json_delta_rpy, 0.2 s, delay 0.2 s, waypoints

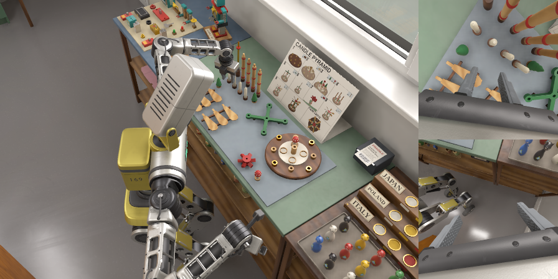R 303 -334 290, 17 30 -94, 87 -50 0, 110. L 288 606 120, 8 11 -99, 83 -56 0, 42. Base. Camera 225 -881 1508, -2 62 -78, 100 -1 -4

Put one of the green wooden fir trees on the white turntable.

{"right": {"position": {"x": -0.3, "y": 0.0, "z": 0.3}}, "left": {"position": {"x": -44.0, "y": 57.8, "z": -13.1}, "rotation": {"roll": 0.2, "pitch": 0.2, "yaw": 4.1}}, "base": {"forward": -0.1, "left": 0.0, "turn_left": 0.0}}
